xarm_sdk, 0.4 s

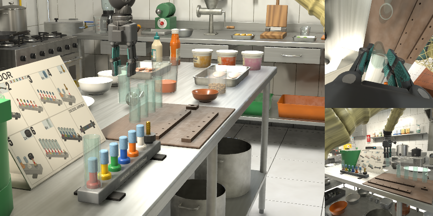R 811 -386 1091, 0 1 -100, -92 40 1, 37. Base. Camera 803 1324 1388, -7 -97 -24, -100 7 -1
arm.set_servo_cartesian([810.6, -386.3, 1090.9, 179.7, 0.2, -113.3])
arm.set_gripper_position(280)
base.move(0.0, 0.0, 0.0)

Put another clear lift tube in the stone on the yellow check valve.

arm.set_servo_cartesian([820.2, -291.4, 1113.1, 179.6, 0.0, -113.3])
arm.set_gripper_position(0)
base.move(0.1, 0.1, 0.0)
